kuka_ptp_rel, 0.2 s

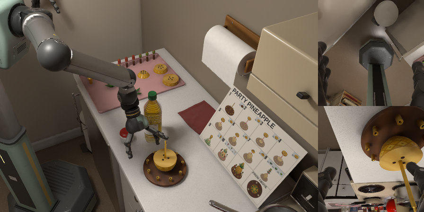R joints 73 139 -114 108 -54 -26 95, -70 -726 130, -28 -37 -88, 79 -62 1, 110, tips 0 -65 145, 23 103 129, 0 63 147, -23 99 133. L joints 122 19 -124 92 -66 30 -110, 568 126 309, 0 0 -100, 0 -100 0, 126, tips 0 76 145, 23 -74 147, 0 -74 147, -23 -74 147. Torso joints 921. Base. Camera -814 -1051 1113, 69 24 -68, 33 -94 0

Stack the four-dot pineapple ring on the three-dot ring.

R: PTP_REL {A1 -8.14, A2 -1.11, A3 -2.69, A4 8.48, A5 6.33, A6 -2.48, A7 7.53}
R: GRIP(111.3)
L: PTP_REL {A1 -0.09, A2 -0.10, A3 0.00, A4 -0.06, A5 0.03, A6 -0.05, A7 0.05}
